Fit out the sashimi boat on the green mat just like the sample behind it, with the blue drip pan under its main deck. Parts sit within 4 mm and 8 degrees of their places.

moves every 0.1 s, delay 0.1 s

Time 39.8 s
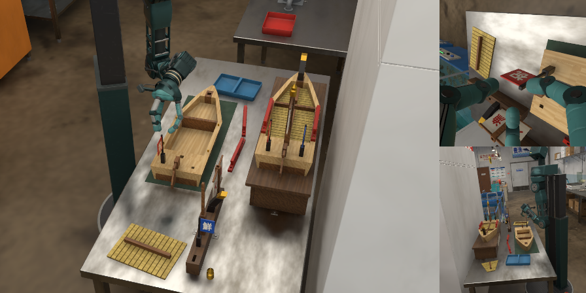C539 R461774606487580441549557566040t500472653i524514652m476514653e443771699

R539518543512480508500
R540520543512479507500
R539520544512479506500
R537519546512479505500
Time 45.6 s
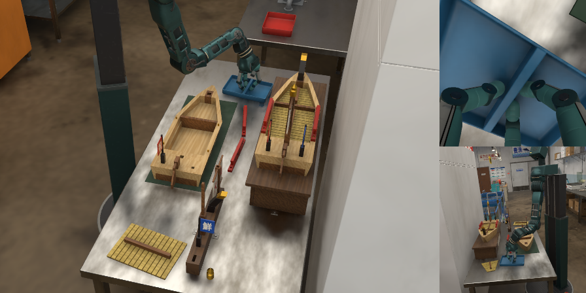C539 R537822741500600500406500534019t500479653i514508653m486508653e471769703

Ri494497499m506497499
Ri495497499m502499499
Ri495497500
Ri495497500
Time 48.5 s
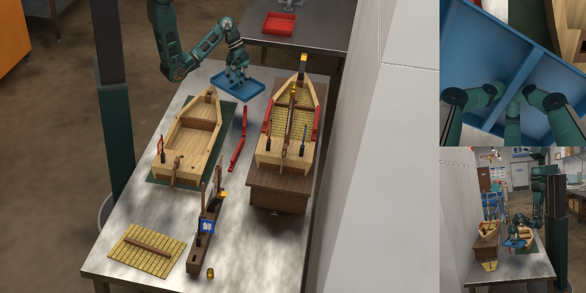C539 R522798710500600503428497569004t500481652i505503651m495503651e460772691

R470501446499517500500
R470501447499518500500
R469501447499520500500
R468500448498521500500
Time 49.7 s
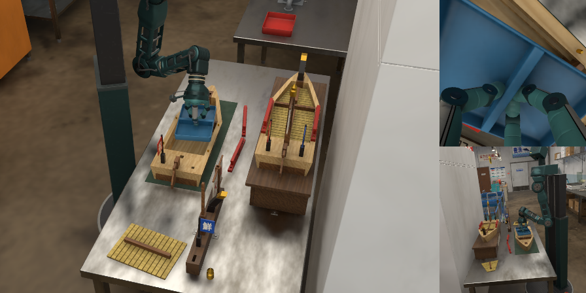C539 R483801646501600500515500599004t500481652i505503651m495503651e437770698

R495508490499506500500
hold
R500500500
hold
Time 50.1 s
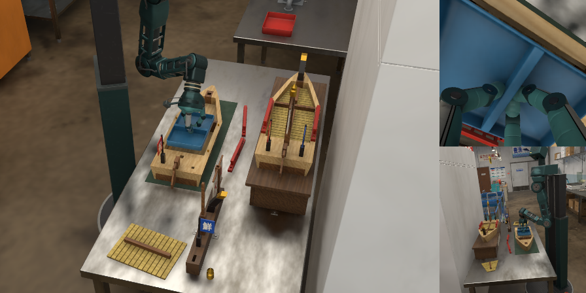C539 R481803642501600499523500597004t500481652i505503651m495503651e437770699

R500500500
R501503499500499501500
R501506499
R501508499501499501500
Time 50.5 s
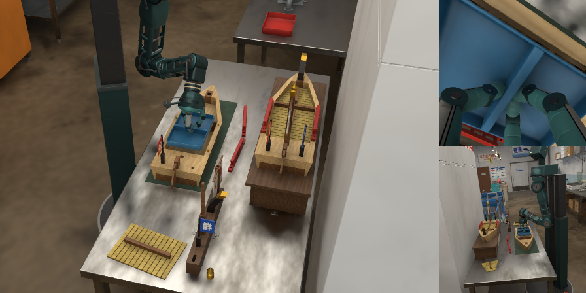C539 R481804642500600499522501598004t500481652i505503651m495503651e437770699

R500508500
R500510500
R499513500
R500518500
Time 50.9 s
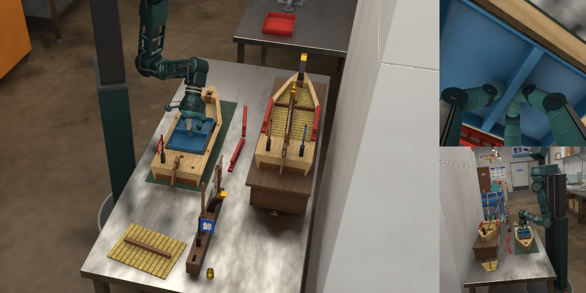C539 R481809642500600500521500598004t500481652i505503651m495503651e437770700

R500522501
R500522501
R500519500
R500511500
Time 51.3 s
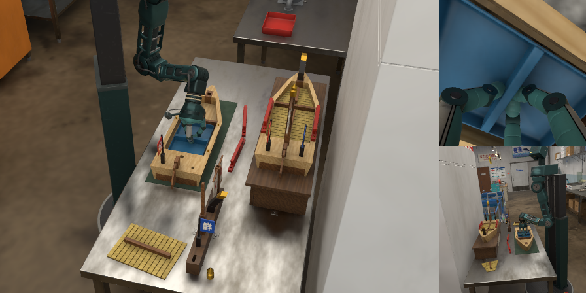C539 R481818642499600500521500598004t500481652i505503651m495503651e435769701

hold
Rm532481469
hold
R500501500t500523487i474485477m526485478
Rt500508497i490494494m510494494
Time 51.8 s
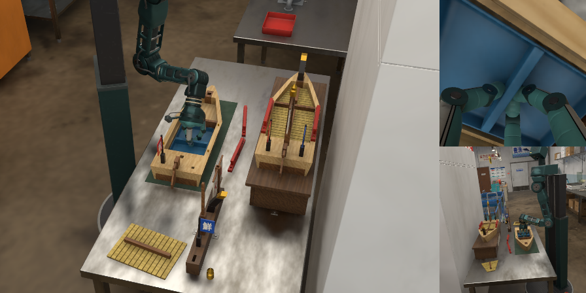C539 R481819642500600500522500598005t500481652i505503651m495503651e435769701

Rt500499500i501500500m499500500
Rt500499500
Rt500499500i501501500m499501500
Rt500499499i501501499m498501499
Rt500495500i506504500m493504500
Rt500487500i518510500m482510501
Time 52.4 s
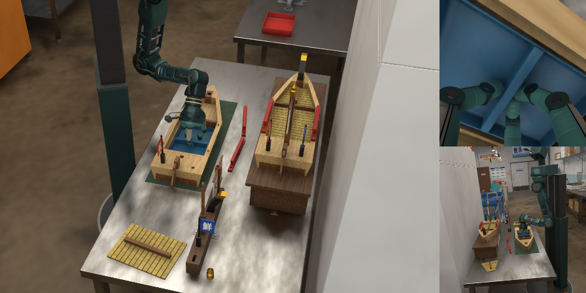C539 R481819642500600500522500598011t500478652i508505652m492505651e435769701

Rt500483500i523513500m480512501
Rt500483500i515509500m487508501
Rt500488500i506504501
Rt500501501i500500501m499501501
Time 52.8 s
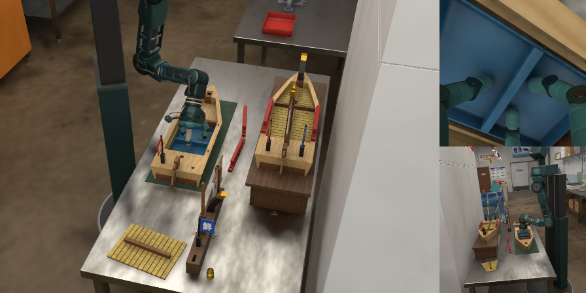C539 R481820642500600500522500598052t500459652i527516652m475515651e435769701

Rt500510501i499499501
hold
Rt500503499i494497499m505497499
Rt500511496i483490493m517490493
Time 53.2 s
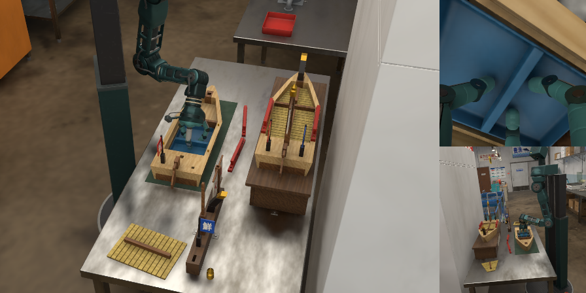C539 R481819642500600500522500598045t500467653i526515652m475515652e435769701

R500500500t500518492i474485487m525485487
R500491500t500516494i481489490m518489490
R501481501t500494504i513508506m486508506
R505475504499495500500t500490506i522513510m478513510
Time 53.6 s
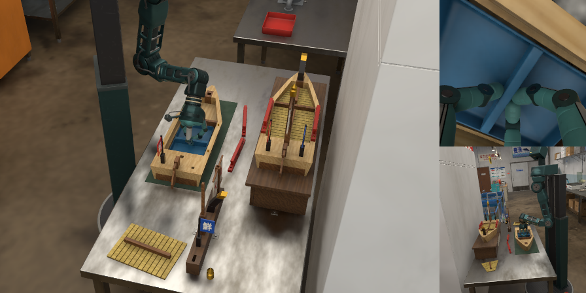C539 R481817642499600500522500598008t500479648i507504644m493504644e435769701

R511475510498490500500t500489505i521512508
R521476521498484499500t500497501i508505502m492505502
R530477531499478497500m499500500
R537481539500475497500t500502499i498499499
